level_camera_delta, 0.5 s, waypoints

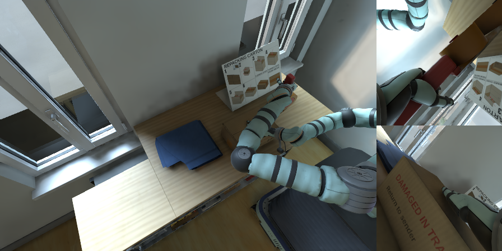R 312 909 527, -24 94 22, -70 -33 64, 25, tips 46 87 62, 22 120 82, 3 129 85. L 399 655 674, -6 17 98, -99 -16 -3, 0, tips 18 -19 107, 16 -29 70, 3 -26 67. Base. Camera 983, -6 83 55, 100 7 0

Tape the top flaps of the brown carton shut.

R502510499496500496486t500500500i501492508m500477518 L490497495502500494500t498496500i500502496m500500493 B500500500
